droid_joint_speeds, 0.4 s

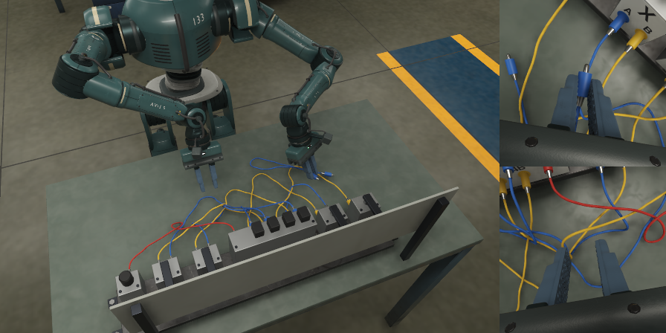R joints 110 13 -126 108 66 -58 105, 490 -40 145, 51 0 -86, 0 -100 0, 28. L joints 57 47 -64 102 43 -90 77, 532 276 115, 37 22 -90, 50 -87 -1, 12. Torso joints 483. Base. Camera 1151 -148 1056, -59 21 -78, 34 94 0

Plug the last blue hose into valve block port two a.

[0.00, 0.00, 0.00, 0.00, 0.00, 0.00, 0.00, 0.75, 0.16, -0.53, -0.14, -0.25, -0.11, 0.20, -0.57, 1.00, 0.001, 0.000, 0.000, 0.000]
